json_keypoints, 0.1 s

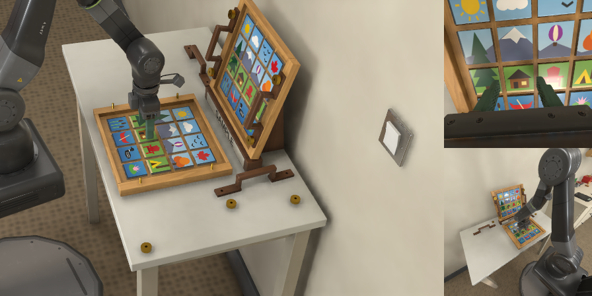R 426 -65 866, 0 1 -100, -20 -98 -1, 61. Base. Camera -175 -1270 2019, 43 60 -67, 85 -52 8
{"arm": {"points": [426.0, -65.9, 985.9, 434.5, -25.3, 866.2, 418.5, -104.9, 865.6]}, "base": [0.0, 0.0, 0.000]}

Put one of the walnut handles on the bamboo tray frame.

{"arm": {"points": [452.9, -46.0, 1012.8, 456.6, -17.3, 893.0, 449.9, -73.0, 892.6]}, "base": [0.0, -0.1, 0.000]}
